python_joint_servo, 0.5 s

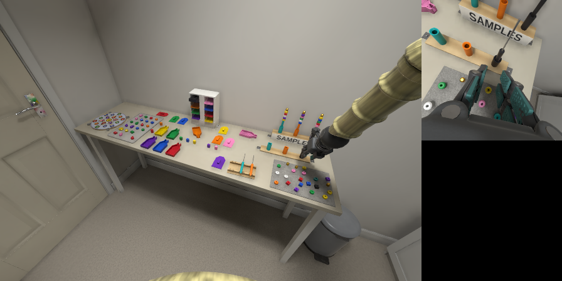R joints 140 13 -7 111 2 6 -10, 802 -382 899, 54 -7 -84, -12 -99 0, 30. Torso joints 594. Camera 135 11 1455, 78 11 -62, 14 -99 0
arm.servo_j([2.436, 0.219, -0.128, 1.942, 0.039, 0.101, -0.178])
arm.gripper.move(0.030)
torso.move(0.594)

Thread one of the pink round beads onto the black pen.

arm.servo_j([2.408, 0.145, -0.169, 1.815, 0.062, -0.385, -0.140])
